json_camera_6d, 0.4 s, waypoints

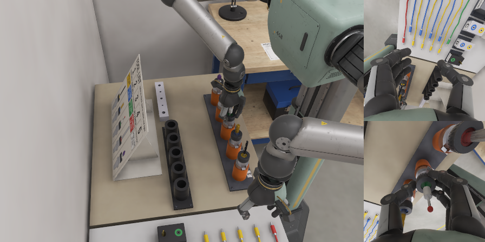R 188 -24 1304, 5 63 78, 65 -61 45, 36, tips 0 -24 144, 23 17 145, 0 29 147, -23 16 145. L 205 238 885, 0 66 75, -93 26 -24, 56, tips 0 38 145, 23 -36 146, 0 -36 147, -23 -36 146. Base. Camera 1951, 1 -67 -74
{"right": {"position": [0.188, -0.024, 1.304], "rotation": [-0.754, -0.485, 0.442, 0.655, -0.608, 0.449], "gripper": 0.036, "thumb": [0.000, -0.024, 0.144], "index": [0.023, 0.017, 0.145], "middle": [0.000, 0.029, 0.147], "ring": [-0.023, 0.016, 0.145]}, "left": {"position": [0.205, 0.238, 0.885], "rotation": [0.355, 0.699, -0.621, -0.935, 0.263, -0.238], "gripper": 0.056, "thumb": [0.000, 0.038, 0.145], "index": [0.023, -0.036, 0.146], "middle": [0.000, -0.036, 0.147], "ring": [-0.023, -0.036, 0.146]}, "base": [0.000, 0.000, 0.000]}

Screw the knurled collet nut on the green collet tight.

{"right": {"position": [0.187, -0.025, 1.306], "rotation": [0.058, -0.746, 0.664, 0.995, -0.008, -0.095], "gripper": 0.021, "thumb": [0.000, -0.004, 0.136], "index": [0.023, 0.010, 0.142], "middle": [0.000, 0.011, 0.142], "ring": [-0.023, 0.009, 0.143]}, "left": {"position": [0.205, 0.238, 0.885], "rotation": [0.355, 0.699, -0.621, -0.935, 0.263, -0.238], "gripper": 0.056, "thumb": [0.000, 0.038, 0.145], "index": [0.023, -0.036, 0.146], "middle": [0.000, -0.036, 0.147], "ring": [-0.023, -0.037, 0.146]}, "base": [0.000, 0.000, 0.000]}
